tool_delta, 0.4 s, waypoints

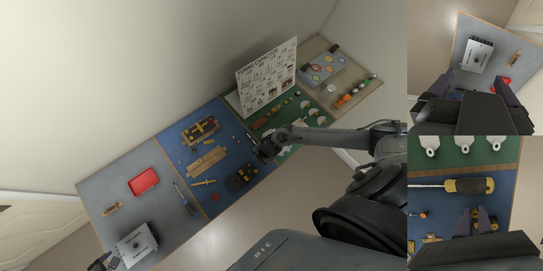R 279 913 227, 0 100 0, 67 0 -74, 17. L -297 736 -199, 0 99 14, -69 -10 71, 94. Base. Head -36 69. Camera 955, 0 93 36, 100 0 0

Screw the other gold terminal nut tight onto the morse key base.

R487499489500500412491 L501500500 B500500500 E501500
